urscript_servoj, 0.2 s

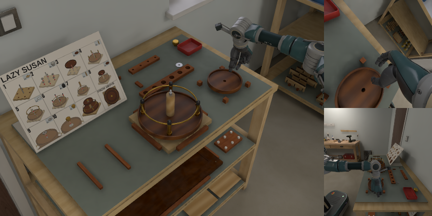R joints 98 126 -97 59 -110 86 -93, -36 -784 61, 31 16 -94, -83 -44 -35, 42, tips 15 18 124, 23 75 125, 6 75 125, -10 40 66, -21 39 59. Torso joints 648. Base. Camera 829 196 1066, -33 -63 -70, -89 46 0
servoj([1.7071, 2.2068, -1.6873, 1.0367, -1.9264, 1.4982, -1.6277])
rq_move(143)
set_thumb([0.015, 0.018, 0.124])
set_index([0.023, 0.075, 0.125])
set_middle([0.006, 0.075, 0.125])
set_ring([-0.010, 0.040, 0.066])
set_little([-0.021, 0.039, 0.059])
set_torso([0.648])
set_base([0.000, 0.000, 0.0000])

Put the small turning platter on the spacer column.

servoj([1.7280, 2.2013, -1.7328, 1.0249, -1.9230, 1.4678, -1.6217])
set_middle([0.006, 0.076, 0.125])
set_ring([-0.010, 0.040, 0.065])
